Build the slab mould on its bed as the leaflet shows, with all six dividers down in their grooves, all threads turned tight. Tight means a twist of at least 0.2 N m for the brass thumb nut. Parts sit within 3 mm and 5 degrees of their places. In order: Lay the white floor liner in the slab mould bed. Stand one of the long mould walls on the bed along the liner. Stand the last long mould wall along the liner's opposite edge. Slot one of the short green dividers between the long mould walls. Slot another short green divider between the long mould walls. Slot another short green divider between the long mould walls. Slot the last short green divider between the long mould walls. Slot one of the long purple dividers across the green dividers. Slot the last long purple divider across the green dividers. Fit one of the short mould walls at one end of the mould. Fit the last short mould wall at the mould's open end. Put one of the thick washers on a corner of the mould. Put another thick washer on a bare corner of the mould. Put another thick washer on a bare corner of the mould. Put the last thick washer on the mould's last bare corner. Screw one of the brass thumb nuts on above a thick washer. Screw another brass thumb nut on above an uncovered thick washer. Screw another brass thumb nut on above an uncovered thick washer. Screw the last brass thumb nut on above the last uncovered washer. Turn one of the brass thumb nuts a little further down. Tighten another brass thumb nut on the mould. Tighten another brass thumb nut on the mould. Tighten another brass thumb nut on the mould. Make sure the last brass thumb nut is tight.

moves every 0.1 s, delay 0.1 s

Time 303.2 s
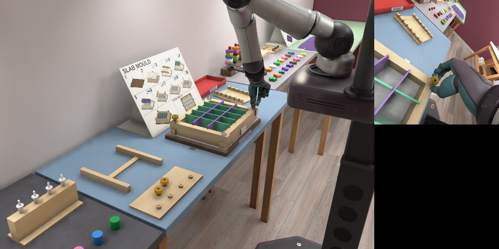C526 R571643600499600500552500586018t514531624i524564625m506562625r490543556l478542551e536530517

R499499502500514501500
R500499502500517500500t504518495m500494498
R500500502500528500500
R500500502500542500500
R500499501500554500500e493546510
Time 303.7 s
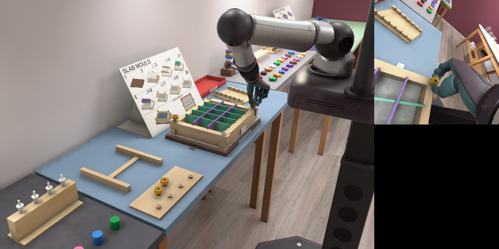C526 R571643600499600500582501557018t513531624i524564625m506563625r490543556l478542551e534551504

R501499502500562500500t506516495i499491497
R501499502500566500500m499495498
R502499502500568500500t506515495
R502500502499568500500e492505569
R502500501499568500500i498492498
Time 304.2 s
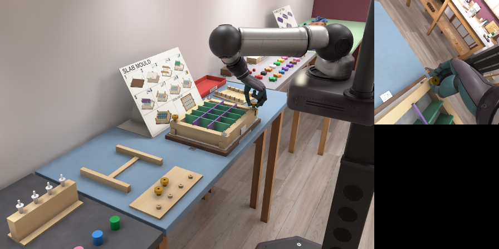C526 R571643600499600501596501472018t514530624i524564625m505562625r490543556l478542551e529560524

R502499501499568500500t505516495i498491497e502496570
R503499501499568501500t505518494i498490497
R503499501499554501500m500495498e508494553
R503499500499532501500t505519494
hold
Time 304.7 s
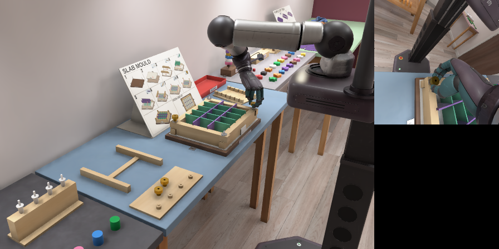C526 R571643601499600500539501408018t514530624i524564625m505562625r490543556l478542551e530558548

Rt506519494i499489497
hold
Rt505518494i499490497
Rt502509498i499495499m500498499
R503499500t499500500i499500500m500501500
Rt500498500i499503500m500503500
Rt500496500i500505500m500505500
Rt501495500i500507500m500507500r500498502l500499502
